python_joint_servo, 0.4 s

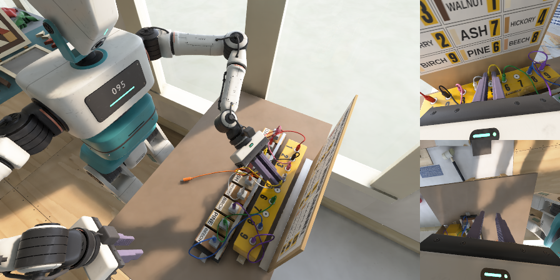R joints 99 76 -90 116 105 -85 -35, 401 -296 171, 7 25 -96, -97 26 0, 33. L joints 87 34 -106 104 20 -56 -90, 649 96 128, 85 -16 -51, -18 -98 0, 11. Torso joints 341. Base. Camera 655 -271 788, -35 49 -80, 84 53 -4
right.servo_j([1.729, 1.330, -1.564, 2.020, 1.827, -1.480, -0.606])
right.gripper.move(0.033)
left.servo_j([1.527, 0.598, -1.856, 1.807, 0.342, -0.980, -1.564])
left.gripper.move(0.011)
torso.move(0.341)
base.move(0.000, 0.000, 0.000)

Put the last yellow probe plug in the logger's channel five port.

left.servo_j([1.515, 0.599, -1.858, 1.803, 0.326, -0.975, -1.557])
left.gripper.move(0.000)
